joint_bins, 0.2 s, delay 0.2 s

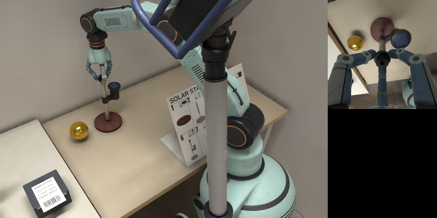R joints -9 29 70 -1 71 154, 562 85 261, 0 1 -100, -82 -57 0, 28, tips 0 -22 146, 19 11 146, -19 11 146. Torso joints 220. Base. Camera -309 697 1020, 49 -56 -67, -75 -66 2

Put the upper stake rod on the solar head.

128 128 129 128 127 66 63 128 123 129 132 130 129 124 130 129 128 128 128 128
